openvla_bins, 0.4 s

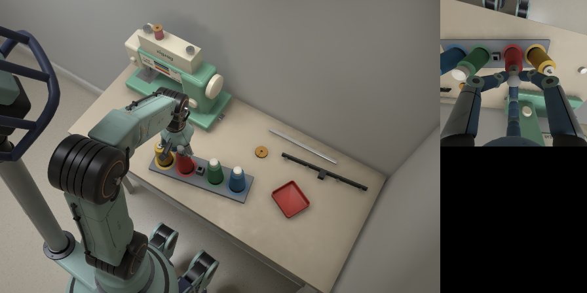R -120 2 1200, 2 43 90, -63 -70 35, 19, tips 0 -18 146, 16 9 146, -15 9 146. Base. Camera 1230, -3 -46 -89

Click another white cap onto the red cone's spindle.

128 132 135 126 127 128 8 128 128 128 128 128 128 128 128 128 128 128 128
